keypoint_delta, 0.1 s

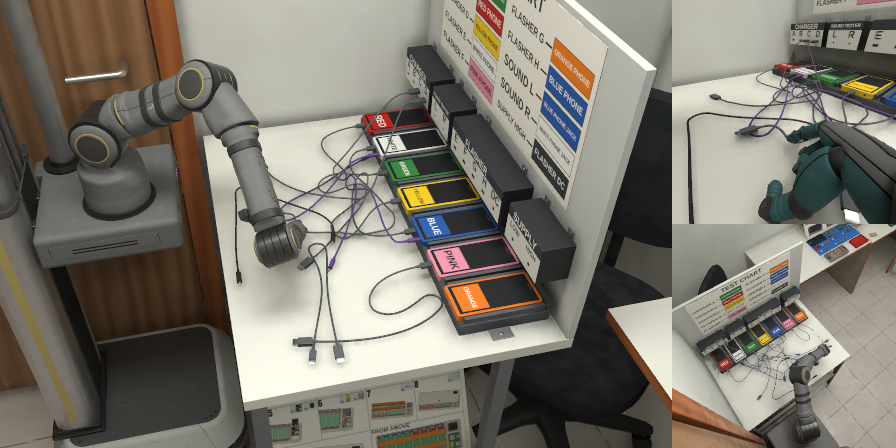R -130 937 1050, -48 74 46, 73 5 68, 34, tips 14 19 90, 19 96 101, 5 36 62. Base. Camera 1760, -1 65 76, 100 1 0

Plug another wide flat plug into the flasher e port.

R500500500497500497503500503t500500500i500502498m500500499
